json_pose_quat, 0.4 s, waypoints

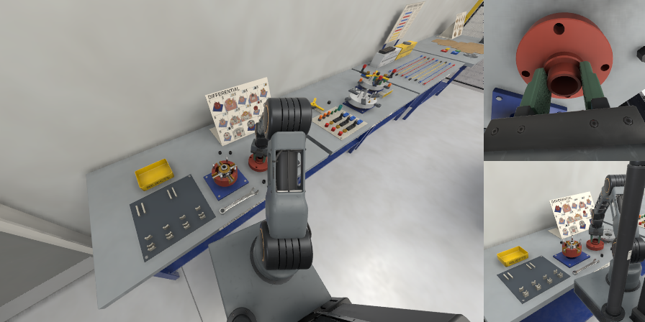R 491 -171 907, 0 0 -100, -66 -75 0, 40. Base. Camera 12 136 1564, 58 -25 -77, -39 -92 0
{"arm": {"position": [0.491, -0.171, 0.907], "rotation": [0.001, 0.936, -0.352, 0.003], "gripper": 0.040}, "base": [0.000, 0.000, 0.000]}

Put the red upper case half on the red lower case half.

{"arm": {"position": [0.492, -0.172, 0.948], "rotation": [0.002, 0.935, -0.353, 0.004], "gripper": 0.000}}
